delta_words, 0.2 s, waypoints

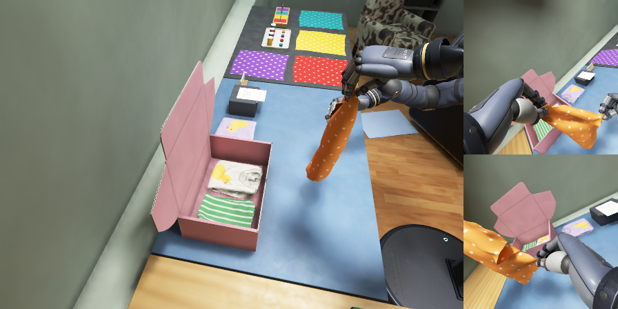R 309 581 650, -43 36 -83, -89 -1 46, 0, tips 14 46 125, 22 53 126, 1 50 126, -13 47 122, -27 49 110. L 256 353 513, -19 94 28, 79 32 -53, 0, tips 16 -38 125, 22 -52 126, 6 -52 127, -13 -47 121, -27 -49 109. Base. Camera 1588, 0 73 68, 100 1 0

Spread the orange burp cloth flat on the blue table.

R right 8 up 12 away 26 tipaway 6 ccw 3 tipright 3t507541477i497475488m504488493l500501500 L right 3 down 11 near 4 ccw 1 tipright 3t504459477i497523488m499515492r500500500l500500500 B500500500
